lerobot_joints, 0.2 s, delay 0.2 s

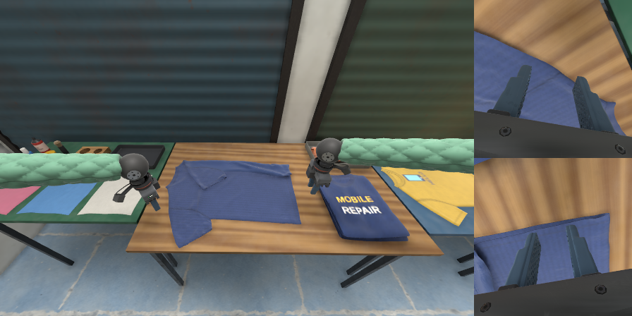R joints 96 64 -116 124 80 -71 -27, 605 -325 933, 0 0 -100, -100 4 0, 30. L joints 100 69 -124 131 75 -70 15, 537 339 921, 0 1 -100, 75 66 1, 48. Torso joints 749. Base. Head 0 41. Camera 144 0 1515, 75 0 -66, 0 -100 0
{"right_j1.pos": 96.2, "right_j2.pos": 64.5, "right_j3.pos": -116.3, "right_j4.pos": 123.8, "right_j5.pos": 80.3, "right_j6.pos": -71.3, "right_j7.pos": -27.4, "right_grip.pos": 27, "left_j1.pos": 100.0, "left_j2.pos": 69.4, "left_j3.pos": -123.8, "left_j4.pos": 131.4, "left_j5.pos": 75.2, "left_j6.pos": -69.5, "left_j7.pos": 15.4, "left_grip.pos": 44, "t1.pos": 748.7, "forward.pos": 0.0, "left.pos": 0.0, "turn_left.pos": 0.0, "pan.pos": 0.1, "tilt.pos": 41.2}

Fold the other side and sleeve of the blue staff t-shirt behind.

{"right_j1.pos": 93.9, "right_j2.pos": 63.4, "right_j3.pos": -117.5, "right_j4.pos": 126.6, "right_j5.pos": 76.5, "right_j6.pos": -69.8, "right_j7.pos": -22.2, "right_grip.pos": 27, "left_j1.pos": 95.6, "left_j2.pos": 66.8, "left_j3.pos": -122.9, "left_j4.pos": 135.1, "left_j5.pos": 70.6, "left_j6.pos": -68.9, "left_j7.pos": 7.6, "left_grip.pos": 37, "t1.pos": 749.0, "forward.pos": 0.0, "left.pos": 0.0, "turn_left.pos": 0.0, "pan.pos": 0.1, "tilt.pos": 41.1}
